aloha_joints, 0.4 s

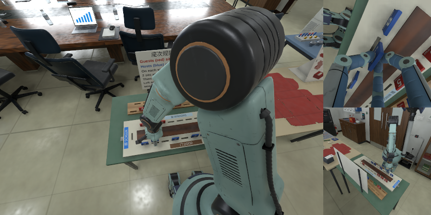R joints -38 25 130 -13 19 45, 266 229 59, -1 1 -100, 100 9 -1, 3, tips 0 -12 145, 5 5 144, -5 6 144. Torso joints 278. Base. Camera 42 205 719, 55 -4 -83, -7 -100 0
[-0.660, 0.442, 2.276, -0.225, 0.330, 0.779, 0.02, 0.000, -0.012, 0.145, 0.005, 0.005, 0.144, -0.005, 0.006, 0.144, 0.278, 0.000, 0.000, 0.000]

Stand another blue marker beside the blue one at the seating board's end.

[-0.668, 0.464, 2.291, -0.291, 0.289, 0.854, 0.11, 0.000, 0.010, 0.132, -0.016, -0.010, 0.125, 0.016, -0.009, 0.125, 0.278, 0.000, 0.000, 0.000]
